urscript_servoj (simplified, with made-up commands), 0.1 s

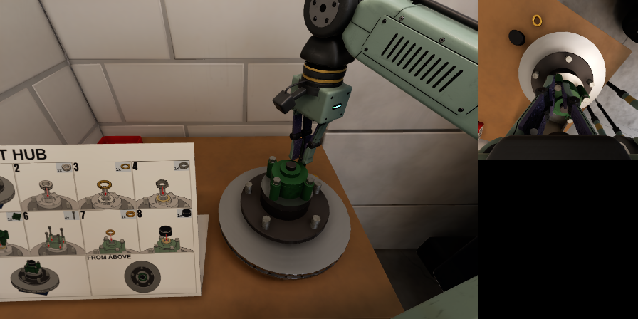R joints 77 114 -62 107 123 -107 100, 602 -102 209, 0 0 -100, -85 -53 0, 12. Torso joints 600. Base. Camera 240 6 489, 76 5 -64, 7 -100 0
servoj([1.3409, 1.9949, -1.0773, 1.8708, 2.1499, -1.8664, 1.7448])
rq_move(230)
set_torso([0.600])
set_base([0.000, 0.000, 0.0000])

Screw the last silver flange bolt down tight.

servoj([1.3520, 2.0104, -1.0843, 1.8725, 2.1606, -1.8508, 2.2498])
rq_move(241)
set_base([0.000, 0.000, 0.0005])
